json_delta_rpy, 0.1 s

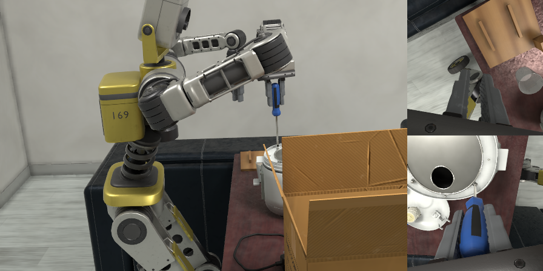R 373 42 323, 2 0 -100, -99 -15 -2, 24. L 290 390 243, -1 0 -100, 69 -73 0, 15. Base. Camera 128 -1618 817, 1 94 -33, 100 -4 -7

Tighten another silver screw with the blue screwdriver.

{"right": {"position": {"x": -0.1, "y": 0.6, "z": 0.0}, "rotation": {"roll": 0.0, "pitch": 0.1, "yaw": -11.3}, "grip": 0.00}}
